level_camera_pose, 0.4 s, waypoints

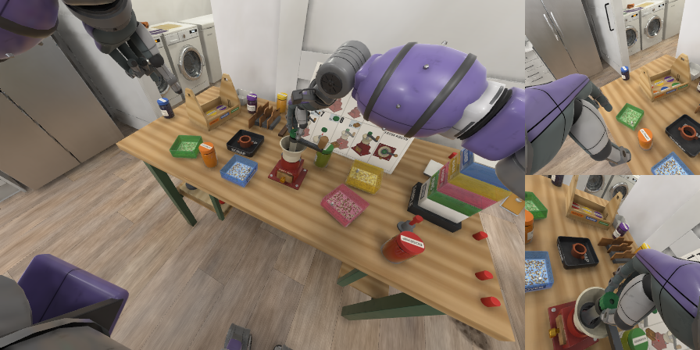R 96 311 435, 0 100 0, -29 0 96, 22, tips 14 26 124, 22 64 125, 3 62 125, -10 40 61. L -198 143 371, 21 94 27, 77 1 -64, 44, tips 15 -6 124, 15 -87 125, 6 -43 74, -10 -40 66. Base. Head 18 49. Camera 500, 0 76 65, 100 0 0
R524578359500600500471500596022t500500500i500500500m500500500r500500500 L451536343521594527577501436044t500500500i500500500m500500500r500500500 B500500500 E500500

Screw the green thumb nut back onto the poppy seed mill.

R524578359500600500508500600007t506539482i498477491m502481490r500501496 L451536343522594526576500435044t500501500m500499499r500499500
